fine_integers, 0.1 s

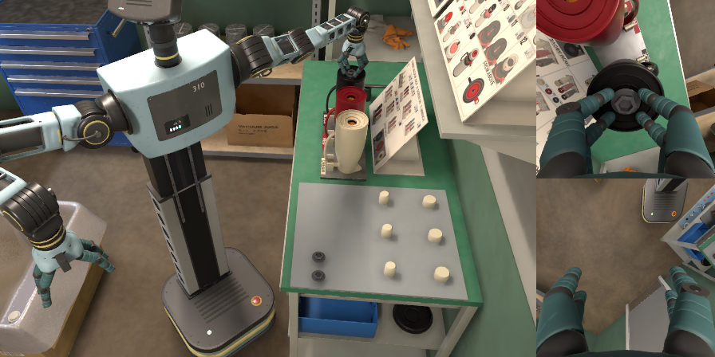R 380 -417 492, 0 0 -100, 0 100 0, 112, tips 19 -66 131, 19 66 131, -19 66 131, -19 -66 131. L -63 777 265, 0 0 -100, -92 -40 0, 30, tips 19 23 131, 19 -23 131, -19 -23 131, -19 23 131. Base. Camera 1029 -362 1284, -58 38 -72, 58 81 -4
37996,-41695,49198,-2,-31403,-10,11170,1857,-6585,13115,1857,6570,13121,-1857,6570,13121,-1857,-6570,13121,-6316,77743,26476,26231,-17255,-72,2955,1887,2304,13106,1857,-2271,13102,-1857,-2269,13106,-1857,2260,13115,0,0,0

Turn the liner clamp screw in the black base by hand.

37973,-41685,49212,-3,-31392,-22,11170,1857,-6583,13116,1857,6567,13122,-1857,6567,13123,-1857,-6567,13123,-6279,77806,26324,29426,-11053,44,1975,1887,1804,13106,1857,-1772,13102,-1857,-1769,13106,-1857,1760,13115,0,-1,2
